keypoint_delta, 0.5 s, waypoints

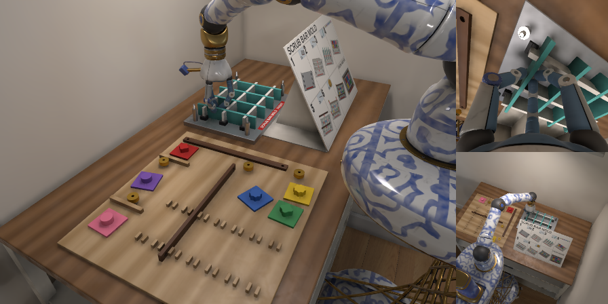R -40 464 879, 0 100 -5, 48 4 88, 13, tips 0 -18 146, 10 8 145, -9 8 145. Base. Camera 522, -1 59 81, 100 2 0

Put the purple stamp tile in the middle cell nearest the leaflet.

R500494500493499487507501514t500496500i509504502m491503501 B500500500
